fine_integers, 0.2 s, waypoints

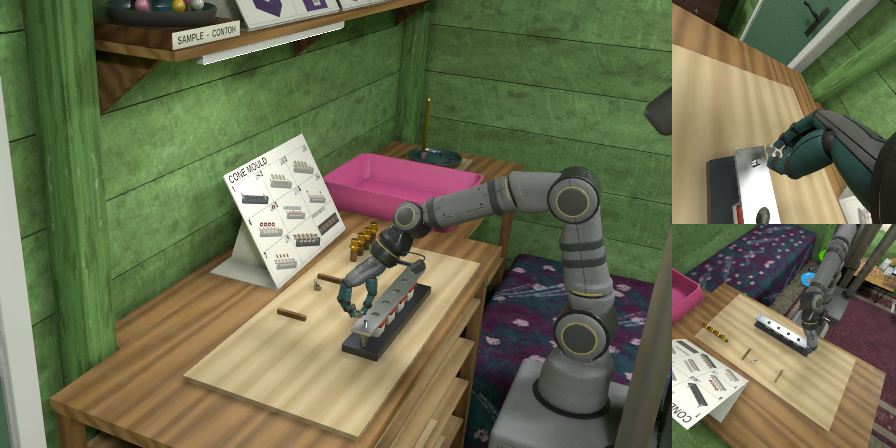R 490 97 105, 0 0 -100, 76 64 0, 11, tips 13 26 104, 17 50 105, 3 48 105. Base. Camera 0 1325 854, 38 -84 -39, -90 -43 5
48975,9738,10488,13227,28468,41,1052,1302,2623,10430,1727,5023,10535,317,4849,10512,0,0,0

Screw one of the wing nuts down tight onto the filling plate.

47057,9482,10477,14482,27862,29,0,1306,3562,10173,1713,4468,10337,357,4469,10331,14,39,-4
